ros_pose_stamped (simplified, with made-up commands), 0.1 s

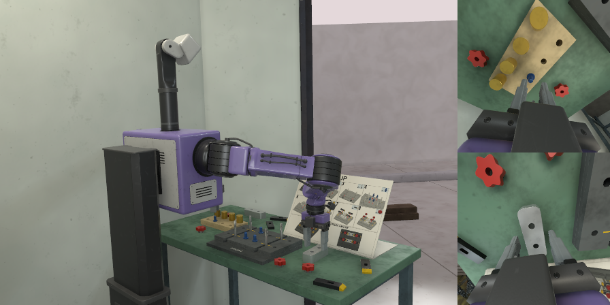R 479 -273 49, 0 0 -100, -7 100 0, 60. L 488 300 85, -1 -1 -100, -89 -45 1, 28. Base. Camera -788 -1186 613, 67 73 -13, 73 -68 -4
right_pose: {position: {x: 0.4788, y: -0.2730, z: 0.0488}, orientation: {x: 0.034, y: -0.999, z: -0.002, w: 0.002}}
right_gripper: {position: 0.0601}
left_pose: {position: {x: 0.4879, y: 0.2998, z: 0.0855}, orientation: {x: 0.853, y: -0.522, z: -0.001, w: 0.004}}
left_gripper: {position: 0.0276}
base: {forward: 0.0000, left: 0.0000, turn_left: 0.000}

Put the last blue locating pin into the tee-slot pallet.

right_pose: {position: {x: 0.4789, y: -0.2733, z: 0.0488}, orientation: {x: 0.034, y: -0.999, z: -0.002, w: 0.002}}
left_pose: {position: {x: 0.4908, y: 0.3062, z: 0.0693}, orientation: {x: 0.853, y: -0.521, z: 0.000, w: 0.002}}
